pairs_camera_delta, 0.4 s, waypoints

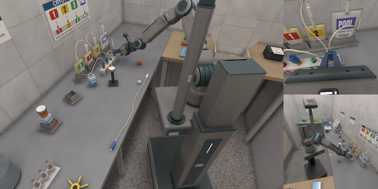R -197 -316 1260, -83 9 55, 38 -64 67, 15. Base. Camera 711, 3 -73 -69

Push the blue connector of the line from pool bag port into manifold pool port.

position x=-1 y=-1 z=+0 rotation rx=+0.0 ry=+0.1 rz=+0.0 grip=+17 | base forward=+0 left=+0 turn_left=+0.0
